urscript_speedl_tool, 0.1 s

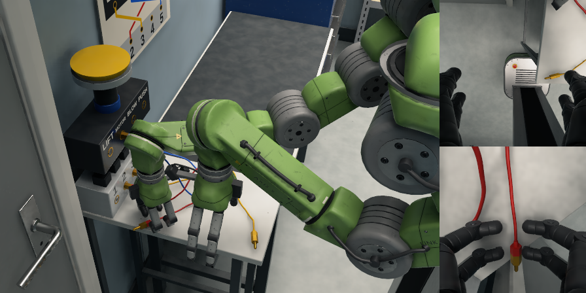R -128 925 757, 1 100 0, 51 0 -86, 22, tips 19 -19 131, 18 19 131, -18 18 131, -18 -19 131. L 8 745 595, 0 100 0, 30 0 95, 126, tips 18 74 147, 18 -74 147, -18 -74 147, -18 74 147. Base. Camera 932, 2 67 74, 100 -3 0

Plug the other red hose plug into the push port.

speedl(in_tool([0.004, -0.011, 0.033, 0.00, 0.00, 0.00]), a=5) # right
rq_move(211) # right
set_thumb([0.000, 0.000, 0.000]) # right
set_index([0.000, 0.000, 0.000]) # right
set_middle([0.000, 0.000, 0.000]) # right
set_ring([0.000, 0.000, 0.000]) # right
speedl(in_tool([0.000, 0.000, 0.000, 0.00, 0.00, 0.00]), a=5) # left
rq_move(0) # left
set_thumb([0.000, 0.000, 0.000]) # left
set_index([0.000, 0.000, 0.000]) # left
set_middle([0.000, 0.000, 0.000]) # left
set_ring([0.000, 0.000, 0.000]) # left
set_base([0.000, 0.000, 0.00])
